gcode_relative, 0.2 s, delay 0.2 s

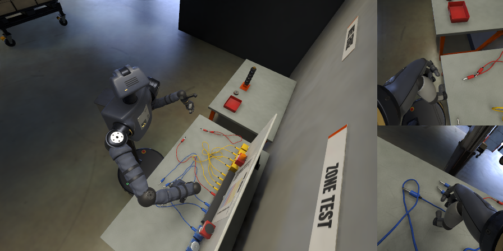R 435 -270 42, -7 -19 -98, -94 35 0, 16, tips 17 26 107, 17 69 108, 7 44 74, -10 40 66, -22 39 60. L 364 374 138, 44 -42 -79, -9 -90 43, 14, tips 17 -27 107, 17 -67 108, 6 -44 74, -10 -40 66, -21 -39 59. Base. Camera 482 -579 1311, -8 57 -82, 95 29 11

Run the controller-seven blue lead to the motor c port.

T1 G91 G1 X-8.3 Y-6.4 Z-14.8 A0.0 B0.0 C-0.5 S15.7
T2 G91 G1 X0.0 Y0.0 Z0.0 A0.0 B0.0 C0.0 S13.7
